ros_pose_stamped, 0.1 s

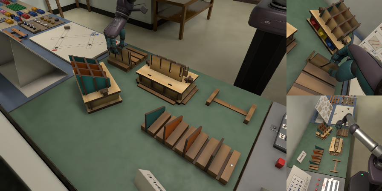R 524 -515 862, 0 0 -100, 100 -1 0, 12, tips 15 33 124, 24 60 125, 7 61 125, -10 40 66, -21 39 59. Base. Camera 1015 41 1277, -55 -47 -69, -63 78 -2
pose: {position: {x: 0.5243, y: -0.5150, z: 0.8624}, orientation: {x: -0.710, y: -0.704, z: 0.001, w: 0.001}}
gripper: {position: 0.0122}
thumb: {thumb_x: 0.0146, thumb_y: 0.0333, thumb_z: 0.1244}
index: {index_x: 0.0238, index_y: 0.0605, index_z: 0.1251}
middle: {middle_x: 0.0067, middle_y: 0.0605, middle_z: 0.1252}
ring: {ring_x: -0.0099, ring_y: 0.0405, ring_z: 0.0657}
little: {little_x: -0.0215, little_y: 0.0388, little_z: 0.0594}
base: {forward: 0.0000, left: 0.0000, turn_left: 0.000}

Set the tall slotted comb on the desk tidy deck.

pose: {position: {x: 0.5242, y: -0.5152, z: 0.8620}, orientation: {x: -0.710, y: -0.704, z: 0.000, w: 0.001}}
gripper: {position: 0.0027}
thumb: {thumb_x: 0.0146, thumb_y: 0.0382, thumb_z: 0.1244}
index: {index_x: 0.0238, index_y: 0.0565, index_z: 0.1251}
middle: {middle_x: 0.0067, middle_y: 0.0556, middle_z: 0.1252}
ring: {ring_x: -0.0099, ring_y: 0.0404, ring_z: 0.0654}
little: {little_x: -0.0212, little_y: 0.0389, little_z: 0.0595}
